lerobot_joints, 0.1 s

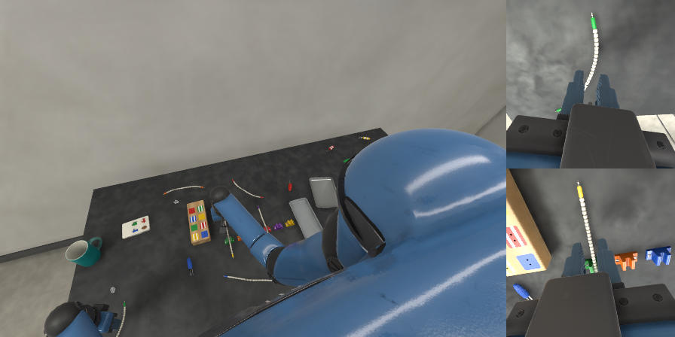R joints -4 9 82 0 -91 24, 488 -188 60, 0 0 -100, -34 -94 0, 20. L joints 16 -3 95 0 -93 -51, 405 307 60, 0 0 -100, -58 -82 0, 20. Torso joints 805. Base. Camera 92 -46 927, 51 -38 -77, -59 -81 0
{"right_j1.pos": -3.7, "right_j2.pos": 8.6, "right_j3.pos": 82.2, "right_j4.pos": 0.2, "right_j5.pos": -90.8, "right_j6.pos": 23.9, "right_grip.pos": 22, "left_j1.pos": 15.8, "left_j2.pos": -2.8, "left_j3.pos": 95.5, "left_j4.pos": 0.0, "left_j5.pos": -92.8, "left_j6.pos": -51.0, "left_grip.pos": 21, "t1.pos": 805.4, "forward.pos": 0.0, "left.pos": 0.0, "turn_left.pos": 0.0}

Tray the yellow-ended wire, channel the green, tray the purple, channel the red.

{"right_j1.pos": -3.8, "right_j2.pos": 8.9, "right_j3.pos": 80.4, "right_j4.pos": 0.2, "right_j5.pos": -89.3, "right_j6.pos": 23.9, "right_grip.pos": 22, "left_j1.pos": 15.7, "left_j2.pos": -2.8, "left_j3.pos": 95.4, "left_j4.pos": 0.0, "left_j5.pos": -92.8, "left_j6.pos": -50.8, "left_grip.pos": 21, "t1.pos": 805.4, "forward.pos": 0.1, "left.pos": 0.1, "turn_left.pos": 0.0}
